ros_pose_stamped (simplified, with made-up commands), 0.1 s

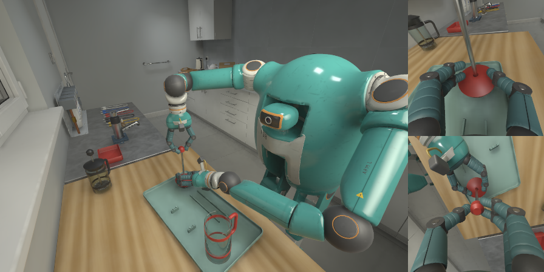R 417 -197 184, 0 0 -100, 97 -23 0, 15, tips 0 -17 144, 12 16 146, -12 16 146. L 417 -191 56, 28 -89 -35, -95 -22 -21, 38, tips 0 28 146, 12 -27 147, -12 -27 147. Base. Camera 645 387 546, -44 -78 -45, -86 50 -4
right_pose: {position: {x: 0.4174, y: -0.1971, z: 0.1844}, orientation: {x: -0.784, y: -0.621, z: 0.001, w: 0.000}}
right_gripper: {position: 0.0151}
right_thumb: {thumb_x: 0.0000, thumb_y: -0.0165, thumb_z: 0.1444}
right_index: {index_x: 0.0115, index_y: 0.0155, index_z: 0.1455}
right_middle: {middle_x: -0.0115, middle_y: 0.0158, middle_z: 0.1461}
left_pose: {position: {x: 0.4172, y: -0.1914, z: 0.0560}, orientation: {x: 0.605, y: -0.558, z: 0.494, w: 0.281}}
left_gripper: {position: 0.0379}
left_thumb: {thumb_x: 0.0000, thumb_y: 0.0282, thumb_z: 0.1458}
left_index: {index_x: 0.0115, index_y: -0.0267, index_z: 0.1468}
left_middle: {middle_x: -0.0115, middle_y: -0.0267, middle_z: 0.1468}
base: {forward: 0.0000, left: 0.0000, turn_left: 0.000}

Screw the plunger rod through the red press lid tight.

right_pose: {position: {x: 0.4187, y: -0.1974, z: 0.1844}, orientation: {x: -0.911, y: -0.413, z: 0.001, w: 0.000}}
right_gripper: {position: 0.0001}
right_thumb: {thumb_x: 0.0000, thumb_y: 0.0013, thumb_z: 0.1366}
right_index: {index_x: 0.0115, index_y: 0.0026, index_z: 0.1407}
right_middle: {middle_x: -0.0115, middle_y: -0.0011, middle_z: 0.1401}
left_pose: {position: {x: 0.4176, y: -0.1890, z: 0.0433}, orientation: {x: 0.613, y: -0.560, z: 0.484, w: 0.276}}
left_gripper: {position: 0.0353}
left_thumb: {thumb_x: 0.0000, thumb_y: 0.0284, thumb_z: 0.1464}
left_index: {index_x: 0.0115, index_y: -0.0271, index_z: 0.1469}
left_middle: {middle_x: -0.0115, middle_y: -0.0217, middle_z: 0.1449}
